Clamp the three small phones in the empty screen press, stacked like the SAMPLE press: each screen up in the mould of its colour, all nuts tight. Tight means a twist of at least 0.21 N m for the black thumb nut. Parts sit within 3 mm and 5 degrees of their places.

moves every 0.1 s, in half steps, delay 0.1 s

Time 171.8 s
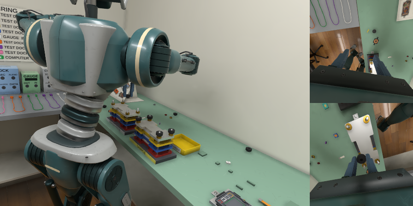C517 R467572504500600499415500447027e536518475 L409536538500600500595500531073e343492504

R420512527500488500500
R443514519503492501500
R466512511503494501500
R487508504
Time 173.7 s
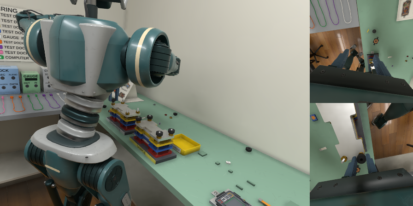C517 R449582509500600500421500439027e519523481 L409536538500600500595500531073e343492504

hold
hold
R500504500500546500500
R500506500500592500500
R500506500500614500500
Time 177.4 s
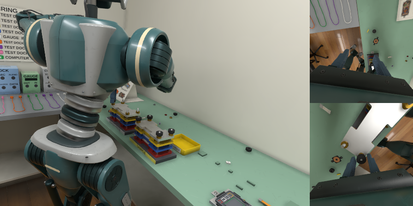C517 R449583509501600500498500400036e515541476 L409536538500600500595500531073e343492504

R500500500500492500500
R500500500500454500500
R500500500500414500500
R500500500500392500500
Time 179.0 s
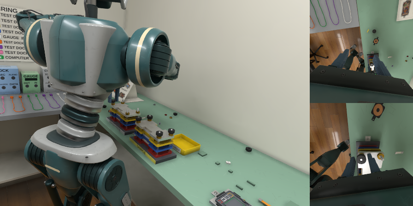C517 R449583509500600500555500584036e518527480 L409536538500600500595500531073e343492504

R500498500500386500500
R500500500500388500500
R500500500500388500500
R500500500500386500500
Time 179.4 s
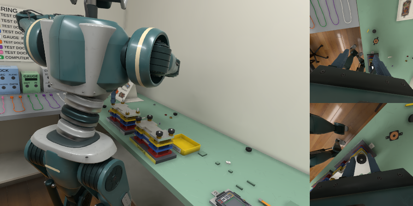C517 R449583509500600500476500597036e518524481 L409536538500600500595500531073e343492504

R500500500500386500500
R500500500500386500500
R500500500500386500500
R500500500500388500500
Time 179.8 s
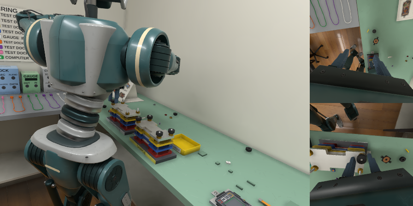C517 R449583509500600500412500548036e518521481 L409536538500600500595500531073e343492504

R500500500500390500500e500500500
R500500500500388500500
R500500500500388500500
R500500500502388499500
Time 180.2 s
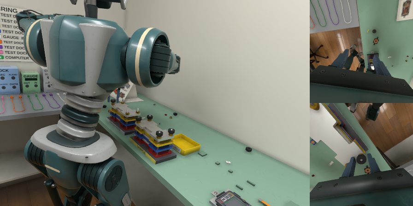C517 R449583509500600500405500469036e519520481 L409536538500600500595500531073e343492504

R500500500502394499500
R500500500500432500500
hold
hold
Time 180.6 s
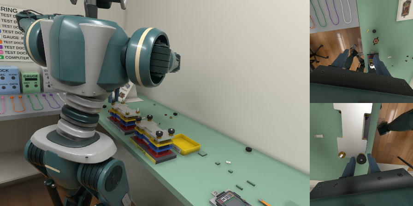C517 R449583509500600500447500415036e519519481 L409536538500600500595500531073e343492504

hold
R500500500500500500464
hold
hold
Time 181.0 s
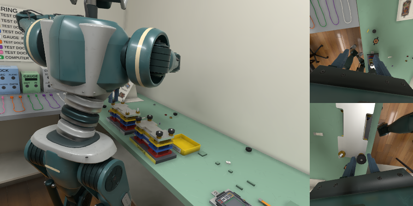C517 R449583509500600500448500414029e519519481 L409536538500600500595500531073e343492504

hold
hold
hold
R500500500500524500500
R500500500500566500500
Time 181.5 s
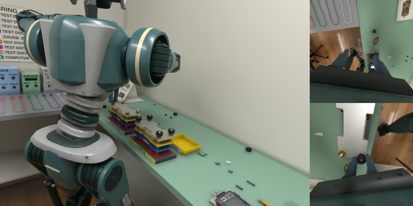C517 R449583509500600500447500415026e518519481 L409536538500600500595500531073e343492504

R500500500500596500500
R500500500500608500500
R500500500500608500500
R500500500498608501500
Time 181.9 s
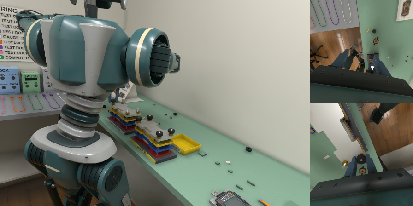C517 R449583509500600500405500468026e518520481 L409536538500600500595500531073e343492504

R500500500498608501500
R501500502500608500500
R501500502500610500500e501516497
R501500502500608500500
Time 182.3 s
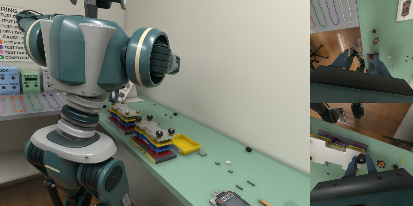C517 R449583509500600500410500544026e518521481 L409536538500600500595500531073e343492504

R503500501500610500500
R502500499500608500500
R502500499500608500500
R502500499500608500500
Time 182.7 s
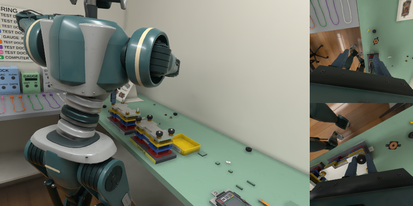C517 R449583509500600500469500595026e518524481 L409536538500600500595500531073e343492504

R502500499500608500500
R502500499500608500500
R502500499498608501500
R502500499498610501500e499520496
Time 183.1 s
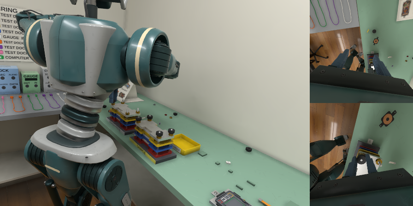C517 R449583509500600500545500589026e518526480 L409536538500600500595500531073e343492504

R502500499500608500500
R502500499500608500500
R502500499498608501500
R501500497498608501500
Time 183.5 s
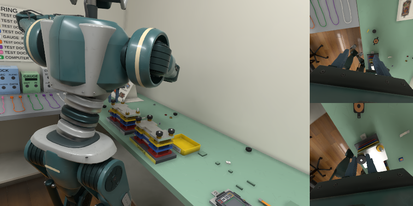C517 R449583509500600500595500531026e518529479 L409536538500600500595500531073e343492504

R501500497500608500500
R499500498500608500500
R499500498498608501500e494524494
R499500498498608501500
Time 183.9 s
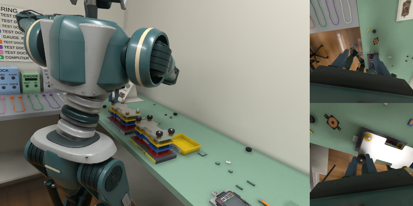C517 R449583509500600500589500455026e518533479 L409536538500600500595500531073e343492504

R499500498500608500500
R499500498500608500500
R499500498498608501500
R500500500498608501500
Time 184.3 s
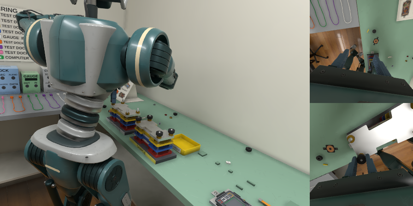C517 R449583509500600500530500405026e517537477 L409536538500600500595500531073e343492504

R500500500500584500500
R500500500500544500500
hold
hold
